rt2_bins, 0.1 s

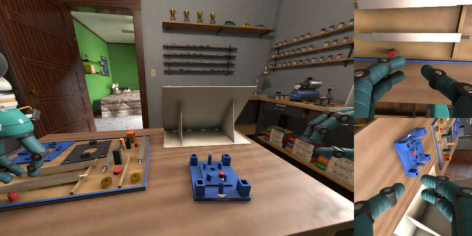R 515 -187 159, 3 81 -59, 2 59 81, 22, tips 0 -20 146, 12 19 146, -12 19 146. L 287 440 89, -1 0 -100, 48 -88 -1, 22, tips 0 20 145, 12 -19 147, -12 -19 147. Base. Head 19 17. Camera 196 31 286, 90 32 -30, 33 -94 0

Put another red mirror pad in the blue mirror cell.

0 128 128 128 128 128 128 211 128 128 128 128 128 128 128 128 128 124 136 126 128 127 129 210 128 128 128 128 128 128 128 128 128 128 128 128 128 128
